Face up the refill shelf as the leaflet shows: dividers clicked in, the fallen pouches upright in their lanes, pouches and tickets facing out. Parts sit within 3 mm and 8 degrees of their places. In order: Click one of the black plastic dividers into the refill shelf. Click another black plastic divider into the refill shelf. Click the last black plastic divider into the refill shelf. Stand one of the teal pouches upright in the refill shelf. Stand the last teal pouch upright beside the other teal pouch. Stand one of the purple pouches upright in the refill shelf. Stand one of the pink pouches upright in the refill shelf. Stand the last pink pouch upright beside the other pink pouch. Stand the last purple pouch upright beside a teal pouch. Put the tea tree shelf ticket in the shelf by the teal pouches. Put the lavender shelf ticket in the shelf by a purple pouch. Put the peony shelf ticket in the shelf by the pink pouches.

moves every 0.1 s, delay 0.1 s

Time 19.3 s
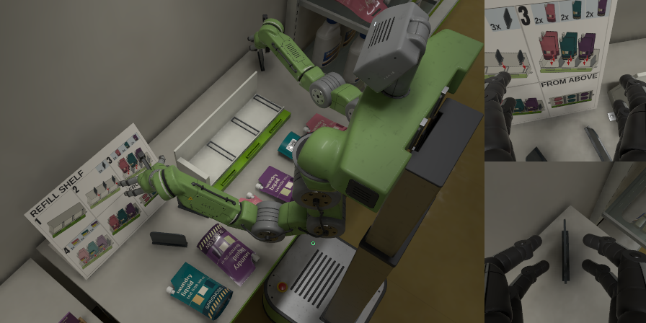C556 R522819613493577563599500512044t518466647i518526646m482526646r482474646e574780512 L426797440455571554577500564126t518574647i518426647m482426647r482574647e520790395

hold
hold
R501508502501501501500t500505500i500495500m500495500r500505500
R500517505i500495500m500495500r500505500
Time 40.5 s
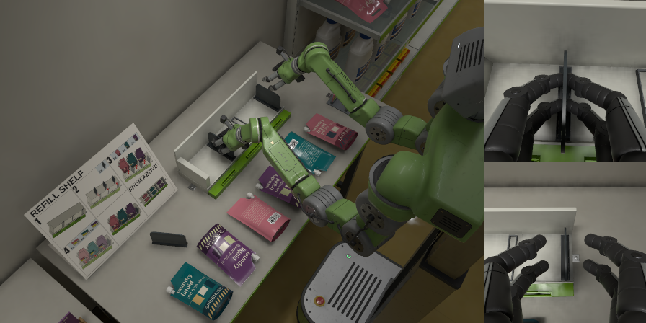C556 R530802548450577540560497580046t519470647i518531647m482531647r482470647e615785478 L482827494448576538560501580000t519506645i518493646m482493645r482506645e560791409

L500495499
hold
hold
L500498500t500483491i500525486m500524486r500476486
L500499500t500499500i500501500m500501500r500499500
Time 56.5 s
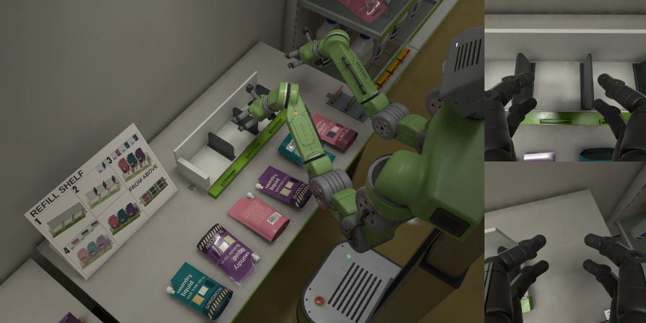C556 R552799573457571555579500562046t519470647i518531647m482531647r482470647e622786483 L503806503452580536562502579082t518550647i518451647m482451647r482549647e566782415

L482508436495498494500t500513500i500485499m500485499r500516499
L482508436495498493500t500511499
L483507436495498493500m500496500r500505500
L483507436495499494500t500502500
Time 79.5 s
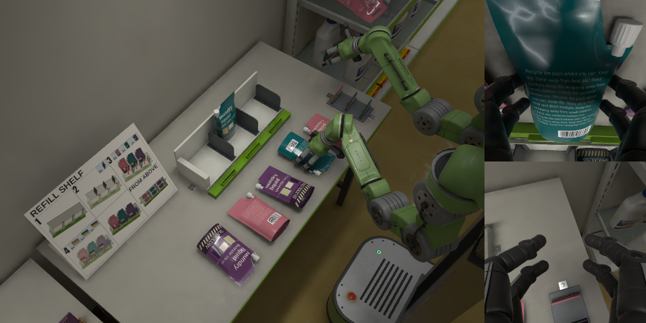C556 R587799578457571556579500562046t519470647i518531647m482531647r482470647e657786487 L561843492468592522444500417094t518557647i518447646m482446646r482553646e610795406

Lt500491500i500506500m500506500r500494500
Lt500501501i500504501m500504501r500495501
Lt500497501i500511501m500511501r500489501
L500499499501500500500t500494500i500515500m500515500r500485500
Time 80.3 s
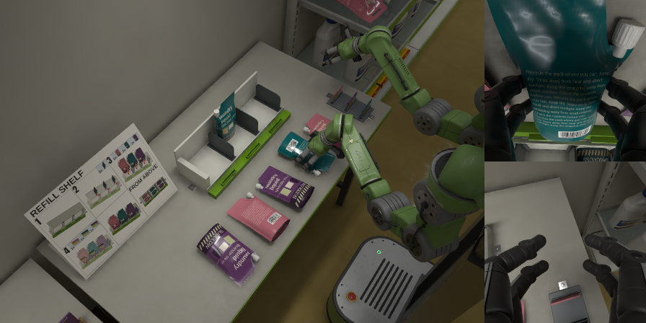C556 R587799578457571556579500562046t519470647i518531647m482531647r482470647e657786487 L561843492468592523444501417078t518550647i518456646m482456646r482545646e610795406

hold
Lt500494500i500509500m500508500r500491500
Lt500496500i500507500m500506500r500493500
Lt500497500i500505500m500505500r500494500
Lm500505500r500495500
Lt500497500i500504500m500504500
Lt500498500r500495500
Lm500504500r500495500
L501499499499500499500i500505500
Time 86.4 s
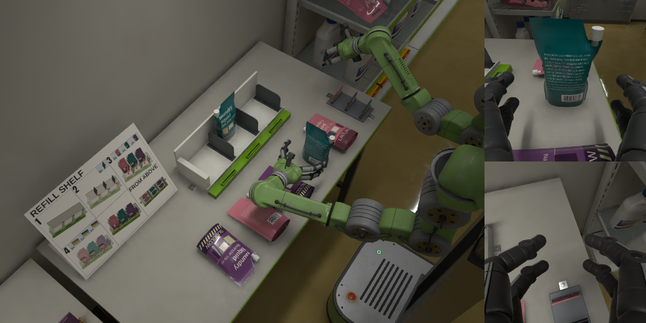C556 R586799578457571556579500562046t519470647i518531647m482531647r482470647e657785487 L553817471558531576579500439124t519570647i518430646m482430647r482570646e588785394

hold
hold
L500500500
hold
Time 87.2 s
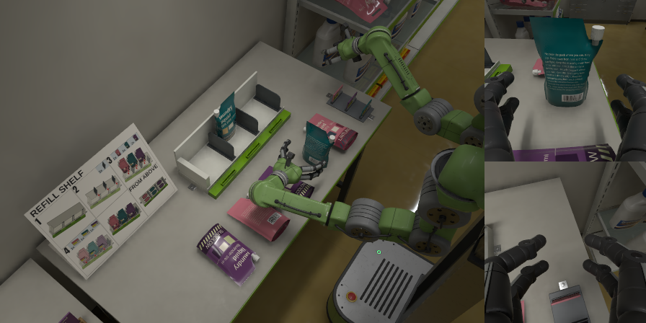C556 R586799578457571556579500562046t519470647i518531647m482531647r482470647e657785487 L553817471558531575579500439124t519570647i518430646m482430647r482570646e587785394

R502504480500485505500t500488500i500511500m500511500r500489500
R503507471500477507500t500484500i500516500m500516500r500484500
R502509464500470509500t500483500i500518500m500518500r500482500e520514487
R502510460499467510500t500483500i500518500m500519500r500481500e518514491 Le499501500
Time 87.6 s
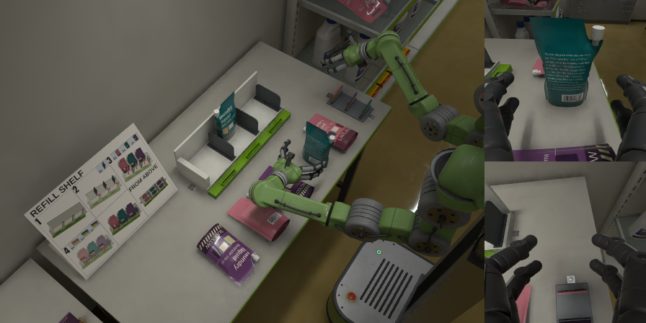C556 R586801570443568546565503576066t519459647i518540647m482540647r482460647e663788483 L553817471558531575579500439124t519570647i518430646m482430647r482570646e587785394

R501511459499466510500t500482500i500519500m500519500r500481500
R500511459499465511500t500483500i500519500m500518500r500481500
R500511459499465511500t500488499i500513499
R501511459499465511500t500493499
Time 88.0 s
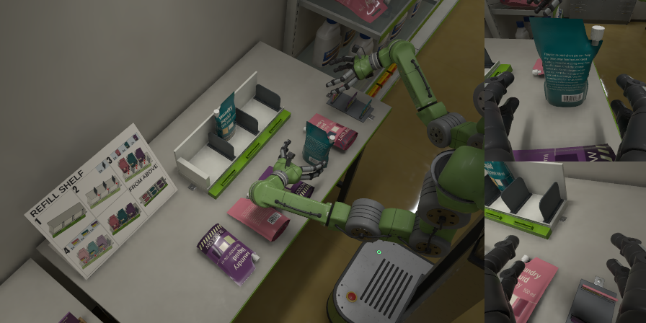C556 R586805552420558512521510597112t519436647i518564647m482564647r482436647e669793479 L553817471558531575579500439124t519570647i518430646m482430647r482570646e587785394

R500510459500465511500
R499511459499464510500t500499500
R499511459499464510500
R499511459499465510500
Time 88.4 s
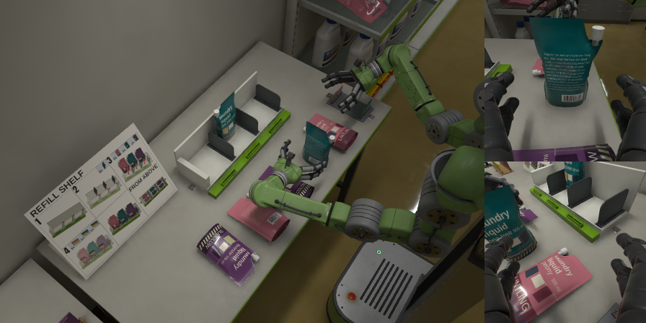C556 R585810532418544464465509593125t519429646i518570646m482569647r482430647e669794483 L553817471558531575579500439124t519570647i518430646m482430647r482570646e587785394

R498511459500466510500
R495511460500470509500
R492511463500475507500
R490509469499484504500
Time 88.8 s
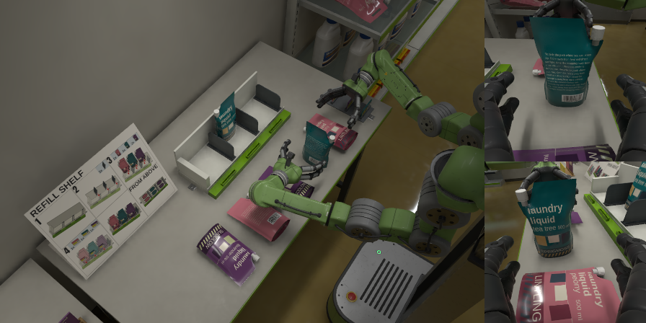C556 R584815514436534431427501568125t519429647i518570646m482570647r482430647e663792489 L553817471558531575579500439124t519570647i518430646m482430647r482570646e587785394

R489507478
R493504487
hold
hold
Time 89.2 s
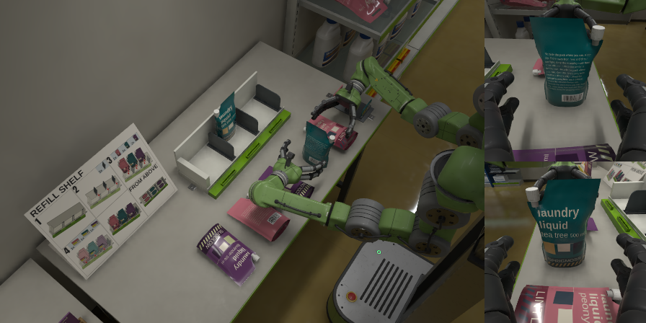C556 R580817506442532425421500561125t519430647i518570646m482570647r482430647e659792489 L553817471558531575579500439124t519570647i518430646m482430647r482570646e587785394

hold
R494503490501499500500
R487506480501498500500
R484508475
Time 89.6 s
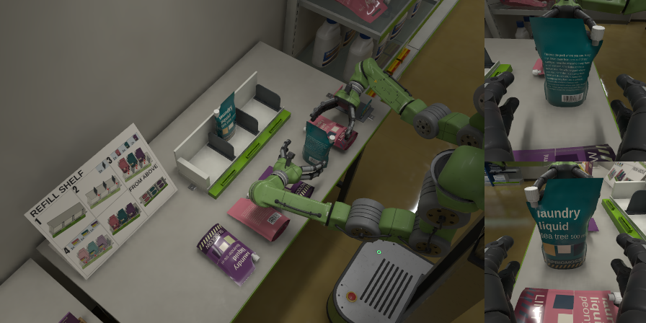C556 R580818505443533425420500561125t519430647i518570646m482570647r482430647e659792488 L553817471558531575579500439124t519570647i518430646m482430647r482570646e587785394

R484507476500499500500
R485507477
R487508479t500503500i500497500m500498499r500502499
R488508481t500509500i500491500m500493499r500507499
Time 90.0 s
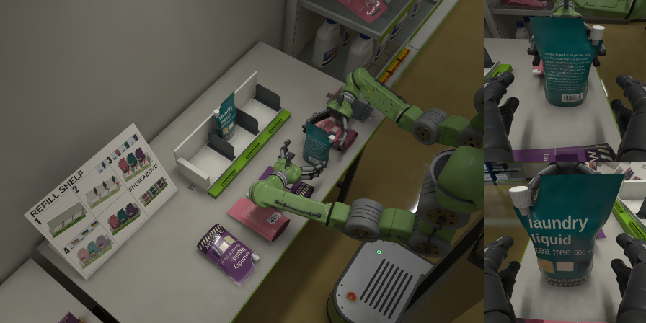C556 R572822494445533424419500559125t519430647i518570646m482569647r482430647e658795484 L553817471558531575579500439124t519570647i518430646m482430647r482570646e587785394

R490506484t500512500i500487500m500489500r500511500
R494503491t500510500i500488500m500488500r500512500
Rt500507500i500488500m500488500r500512500
R501499500t500505500i500489500m500488500r500512500
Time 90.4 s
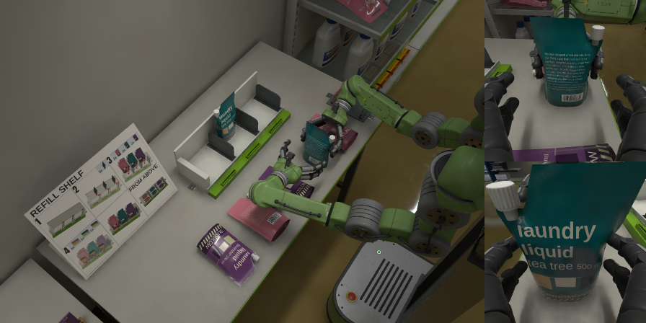C556 R568824489444533424419500559098t519442647i518556646m482557647r482442647e657796482 L553817471558531575579500439124t519570647i518430646m482430647r482570646e587785394

Rt500505500i500495500m500495500r500505500
Rt500506500i500495500m500495500r500505500
Rt500508500m500496500r500505500
R501499499t500502500
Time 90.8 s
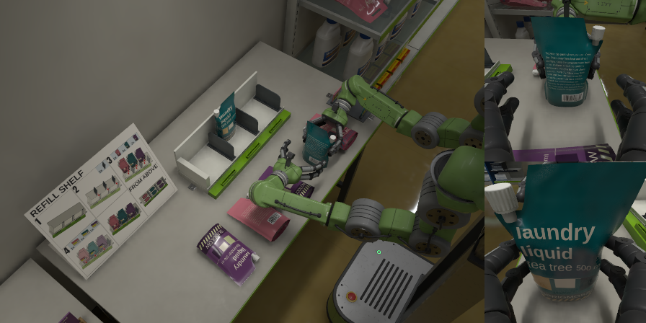C556 R568824489444533424419500559086t519448647i518550646m482551647r482449647e657796482 L553817471558531575579500439124t519570647i518430646m482430647r482570646e587785394

Rt500503500
Rt500503500
Rt500501500m500497500
Rt500505500i500491500m500491500r500509500
Rt500508500i500487500m500487500r500513500
Ri500487500
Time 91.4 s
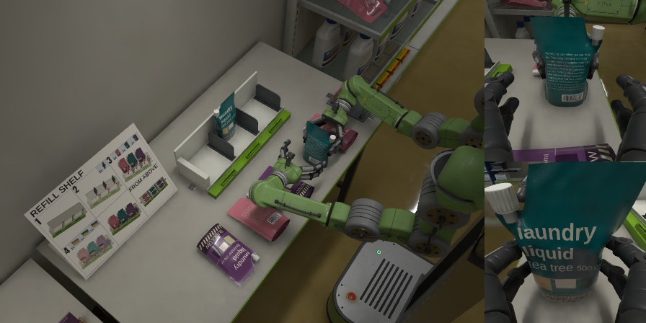C556 R568824488444533424419500559082t519450647i518548646m482548646r482452647e657796481 L553817471558531575579500439124t519570647i518430646m482430647r482570646e587785394

Rt500508500i500488500m500489500r500511500
Rt500508500i500488500m500490500r500510500
Ri500489499m500490499r500509499
Rt500505500i500492499m500492499r500507499
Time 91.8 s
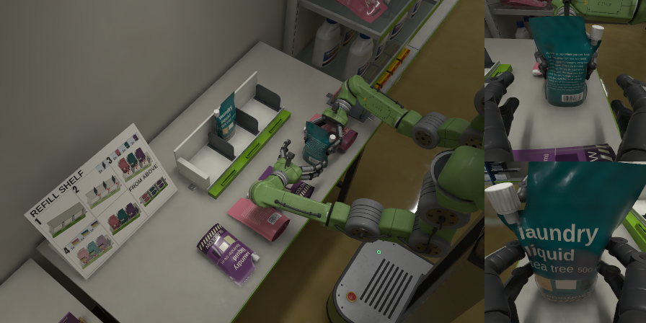C556 R568824488444533424419500559074t519454647i518544647m482544647r482457647e657796481 L553817471558531575579500439124t519570647i518430646m482430647r482570646e587785394

Ri500494499m500494499r500506499
Ri500495500m500495500r500504500
R501494500t500503500i500496500m500496500r500503500
R501485500501500500500i500497500m500496500
R501478500t500502500m500496500r500503500
R500473499501500499500i500497500m500496500
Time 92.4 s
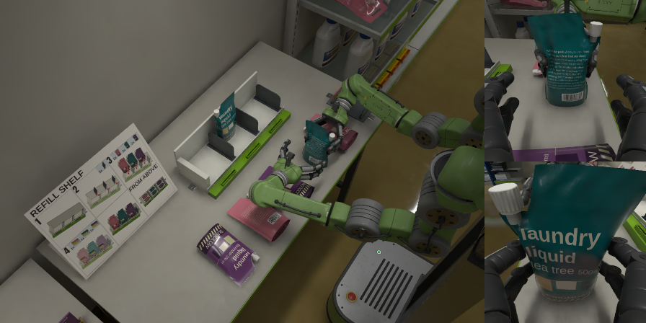C556 R568822489444533424419500559073t519455647i518544647m482545647r482456647e657796481 L553818471558531575579500439124t519570647i518430646m482430647r482570646e587785394

R501473499m500496500
R501472499501500500500
R501475500501500500500m500496500r500504500
R501478500
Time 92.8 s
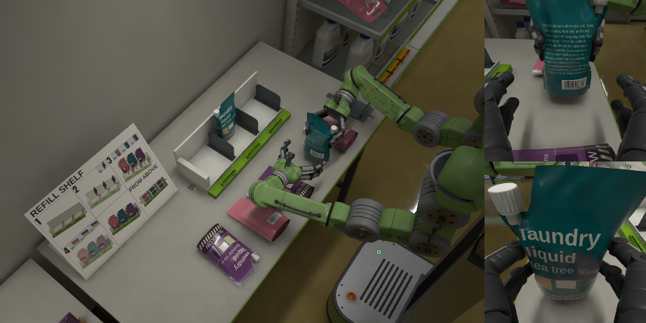C556 R568811488444535425420500559075t518454647i518545647m482546647r482455647e657793481 L553817471558531575579500439124t519570647i518430646m482430647r482570646e587785394

R501484500t500502500
R501492499500499500500
Rr500504500
hold
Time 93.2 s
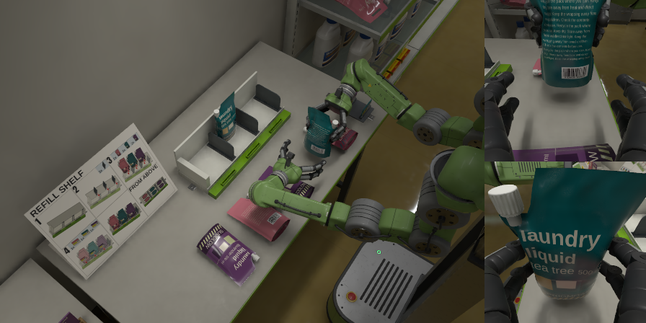C556 R568805489445536425419500559075t518453647i518545647m482546647r482455647e657791481 L553817471558531575579500439124t519570647i518430646m482430647r482570646e587785394

hold
hold
R502495511500505500500 L501488499
R503492523500510500500 L501477499
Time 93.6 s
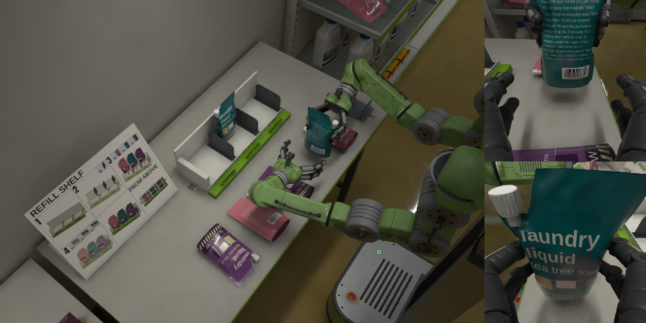C556 R568805488445536424419500559075t518453647i518545647m482546647r482455647e657791481 L553817471558531575579500439124t519570647i518430646m482430647r482570646e587785394

R505490533500514500500 L501474499
R505489539500517500500i500496500 L502479500
R505488543501518501500 L501487500
R504488543501518501500
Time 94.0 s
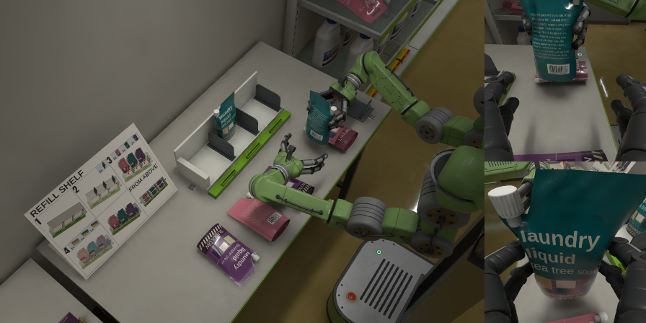C556 R569801504430536438434500575076t518453647i518545647m482546647r482455647e660791483 L553808471558531576579500439124t519570647i518430646m482430647r482570646e588782394

R504488541500518500500
R504488537500517500500
R503491528500513500500
R502493518501509500500
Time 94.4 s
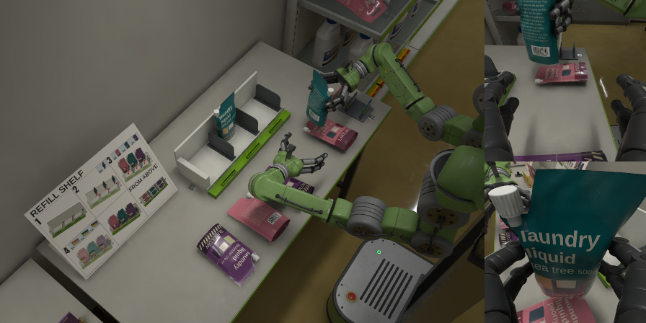C556 R570797522417536457454500589076t518453647i518545647m482546647r482455647e662791485 L553807471558531575579500439124t519570647i518430646m482430647r482570646e588782394

R502496509501505500500
hold
hold
hold
hold
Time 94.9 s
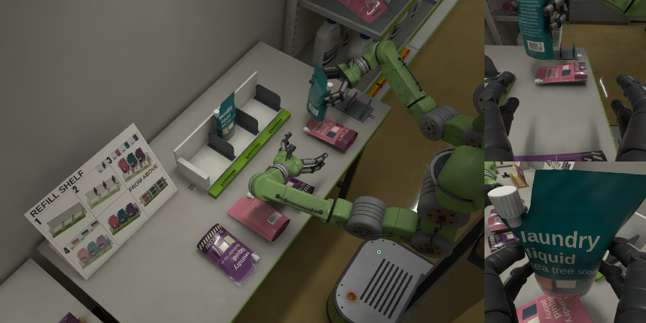C556 R570797526415537462459500591076t518453647i518545647m482546647r482455647e663791485 L553807471558531575579500439124t519570647i518430646m482430647r482570646e588782394

hold
R501497498
hold
hold
hold
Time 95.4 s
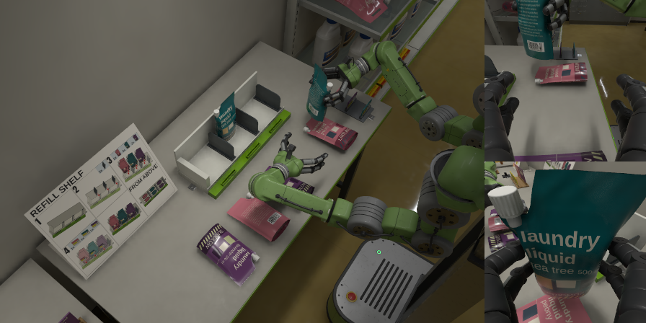C556 R570796525415537462459500591076t518453647i518545647m482546647r482455647e663791485 L553807471558531575579500439124t519570647i518430646m482430647r482570646e588782394

hold
B500505500
B500512500
B500521500
R498497496 B500529500
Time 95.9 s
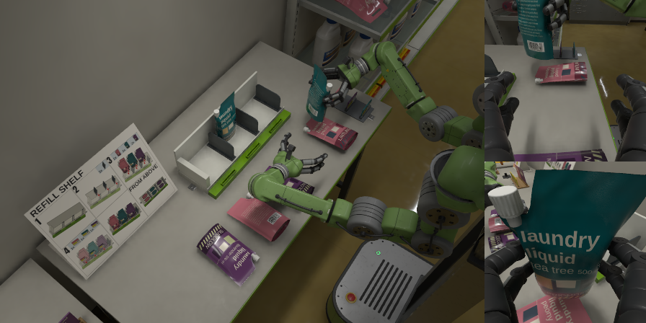C556 R569797524415536462459500591076t518453647i518545647m482546647r482455647e662791483 L552807470558531575579500439124t519570647i518430646m482430647r482570646e587782392

B500536500
B501543500
B501549500
L501499499 B501554499
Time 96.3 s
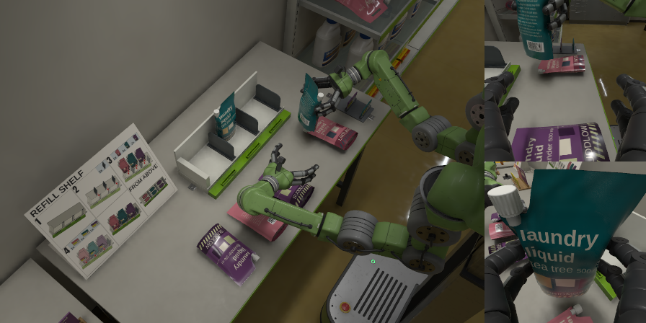C556 R560796512415536462459500591076t518453647i518545647m482546647r482455647e653791472 L543807458558531575579500439124t519570647i518430646m482430647r482570646e578782380

B500558499
B500562500
B501566500
B501568500
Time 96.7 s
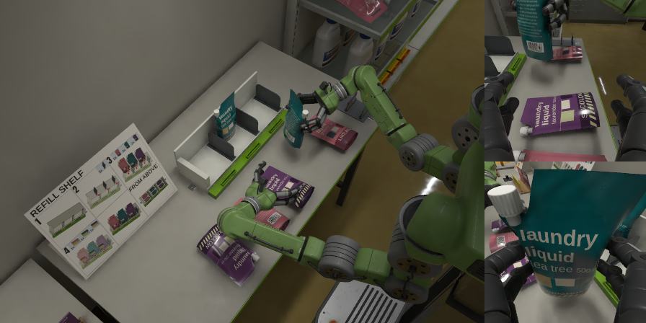C556 R545796493415536462459500591076t518453647i518545647m482546647r482455647e638791452 L529807439558531575579500439124t519570647i518430646m482430647r482570646e563782361

B501569500
B500568500
B501568499
B501566499
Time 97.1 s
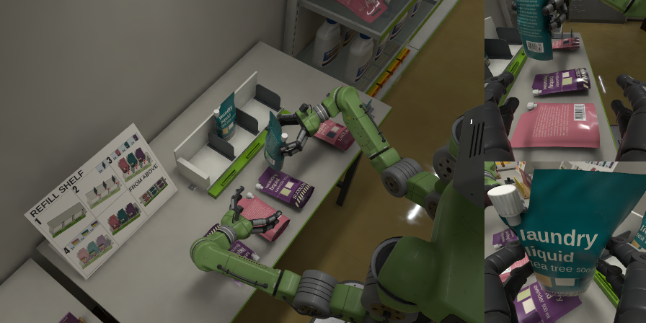C556 R527796470415537462459500591076t518453647i518545647m482546647r482455647e621791429 L511807415558531575579500439124t519570647i518430646m482430647r482570646e545782338

B501563500
B500559500
B500555500
B500550500
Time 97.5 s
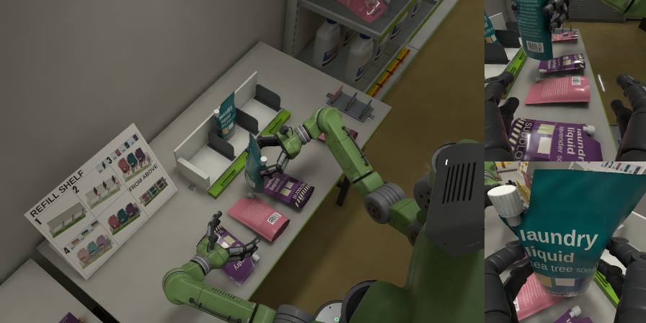C556 R513796451415537462460500591076t518453647i518545647m482546647r482455647e604791408 L496807397558530575579500439124t519570647i518430646m482430647r482570646e529782317

B501543500
B501537500
B500530500
B500522500
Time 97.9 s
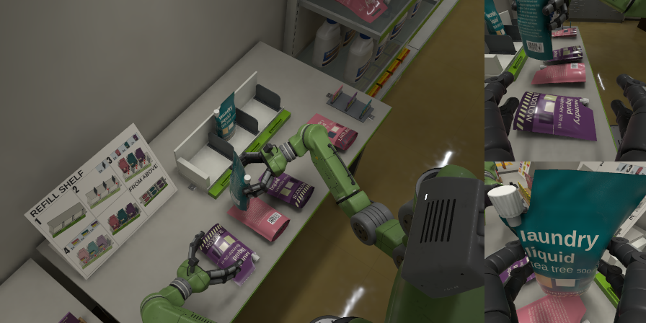C556 R499796433415537463460500591076t518453647i518545647m482546647r482455647e593791393 L483807379558530575579500439124t519570647i518430646m482430647r482570646e517782302

B500514500
hold
hold
hold
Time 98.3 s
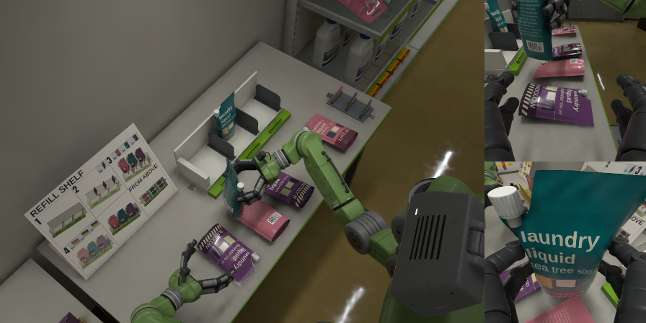C556 R495796428415537463460500591076t518453647i518545647m482546647r482455647e589791388 L479807373558530575579500439124t519570647i518430646m482430647r482570646e514782297

B500500500
hold
hold
hold
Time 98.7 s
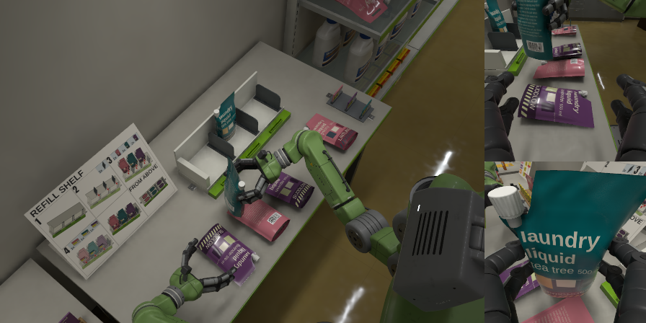C556 R496796429415536462460500591076t518453647i518545647m482546647r482455647e589791388 L479807374558531575579500439124t519570647i518430646m482430647r482570646e514782297

R507500511500507500500
R514502526500515500500
R520504537500521501500
R523504542500524501500
